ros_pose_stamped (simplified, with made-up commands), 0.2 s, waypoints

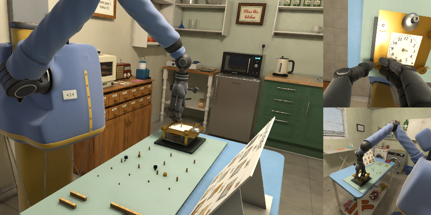R 551 262 105, 0 -1 -100, 19 -98 1, 11, tips 0 -19 176, 15 13 177, -15 16 178. Base. Camera 1141 -782 472, -53 81 -26, 82 57 8
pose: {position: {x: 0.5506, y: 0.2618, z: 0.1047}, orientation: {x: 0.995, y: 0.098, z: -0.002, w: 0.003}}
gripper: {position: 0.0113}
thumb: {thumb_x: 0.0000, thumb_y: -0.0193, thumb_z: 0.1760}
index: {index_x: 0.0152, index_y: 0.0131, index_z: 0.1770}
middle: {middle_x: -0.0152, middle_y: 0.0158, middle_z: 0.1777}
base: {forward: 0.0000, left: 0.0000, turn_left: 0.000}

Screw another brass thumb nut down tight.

pose: {position: {x: 0.5515, y: 0.2618, z: 0.1039}, orientation: {x: 0.992, y: -0.128, z: -0.004, w: 0.006}}
gripper: {position: 0.0000}
thumb: {thumb_x: 0.0000, thumb_y: -0.0130, thumb_z: 0.1736}
index: {index_x: 0.0152, index_y: 0.0099, index_z: 0.1761}
middle: {middle_x: -0.0152, middle_y: 0.0099, middle_z: 0.1757}
